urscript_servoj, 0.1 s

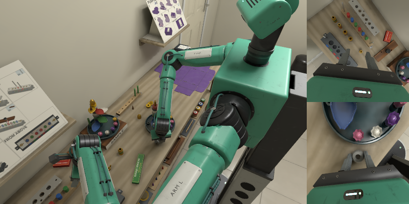R joints 74 -3 -127 97 61 -72 -17, 388 42 16, 16 -19 -97, -75 -66 1, 39. L joints 53 83 -66 117 55 -75 -99, 514 515 254, 33 27 -90, 65 -76 1, 51. Torso joints 782. Base. Camera 72 670 975, 37 -64 -67, -87 -49 0
servoj([1.2875, -0.0471, -2.2087, 1.6918, 1.0658, -1.2650, -0.3043]) # right
rq_move(165) # right
servoj([0.9250, 1.4451, -1.1494, 2.0479, 0.9566, -1.3092, -1.7361]) # left
rq_move(137) # left
set_torso([0.782])
set_base([0.000, 0.000, 0.0000])

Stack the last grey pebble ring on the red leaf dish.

servoj([1.2879, -0.0443, -2.2089, 1.6960, 1.0590, -1.2618, -0.2998]) # right
rq_move(188) # right
set_base([0.000, 0.000, 0.0003])
